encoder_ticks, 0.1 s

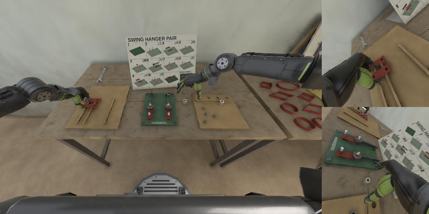R joints 111 45 -119 94 119 -41 -26, 524 -149 67, 1 -1 -100, 48 88 -1, 96, tips 15 -12 123, 24 105 124, 6 106 125, -10 40 66, -22 39 59. L joints 112 81 -119 110 67 -48 38, 483 400 36, 3 0 -100, -100 0 -3, 21, tips 15 -21 125, 15 -72 125, 6 -43 74, -10 -40 66, -21 -39 60. Torso joints 330. Base. Head 0 50. Camera 99 1 464, 64 0 -77, 0 -100 0
3305,2556,698,3118,3400,1580,1751,96,15,-12,123,24,105,124,6,106,125,-10,40,66,-22,39,59,3317,2972,689,3295,2814,1501,2478,21,15,-21,125,15,-72,125,6,-43,74,-10,-40,66,-21,-39,60,330,0,0,2048,2047,2616

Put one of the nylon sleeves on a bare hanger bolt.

3287,2551,695,3112,3390,1601,1761,75,15,4,124,24,90,125,6,93,125,-10,40,65,-21,39,58,3317,2971,689,3294,2814,1501,2478,21,15,-21,124,15,-72,125,6,-43,74,-10,-40,66,-21,-39,60,330,0,0,2048,2047,2616
